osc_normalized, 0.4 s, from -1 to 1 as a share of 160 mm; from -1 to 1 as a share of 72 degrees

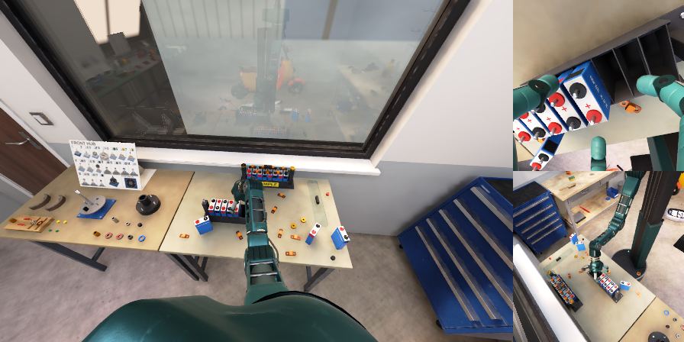R 450 390 986, -7 15 -99, -46 -88 -11, 90, tips 0 -54 153, 46 26 153, -46 27 153. Base. Head 34 46. Camera 97 45 1731, 57 39 -72, 56 -83 0

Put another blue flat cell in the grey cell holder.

[-0.263, 0.211, 0.239, -0.039, -0.149, 0.422, -0.27, 0.000, -0.010, 0.000, 0.010, 0.006, 0.000, -0.015, 0.006, 0.000, 0.000, 0.000, 0.000, 0.000, 0.000]
